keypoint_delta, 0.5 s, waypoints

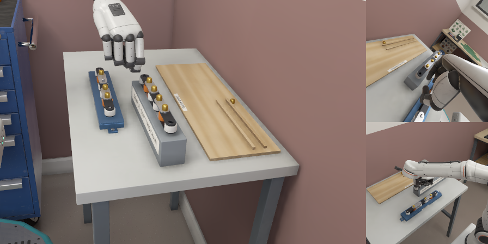R -118 433 997, 4 100 3, 55 0 -84, 10, tips 24 44 155, 25 89 157, 8 62 106, -14 57 94, -30 55 85. Base. Camera 1392, 4 51 86, 100 -8 0

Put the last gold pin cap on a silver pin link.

R634520513536496517532495505t500500500i500500500m500500500r500500500l501500500 B500500500
